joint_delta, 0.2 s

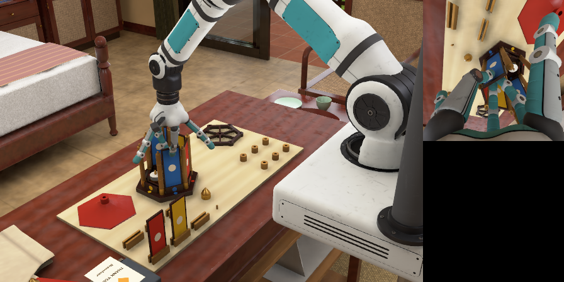R joints 5 49 89 2 42 25, 637 -43 163, 1 3 -100, 85 -53 -1, 5, tips 0 -9 147, 105 -34 136, 6 8 148, -7 9 147, -106 -34 135. Torso joints 759. Base. Camera -240 844 875, 56 -68 -49, -78 -62 -4

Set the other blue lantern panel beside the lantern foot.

R500506498500496500495t500504499i504499497m497496498r502498499l500500500 B500500500
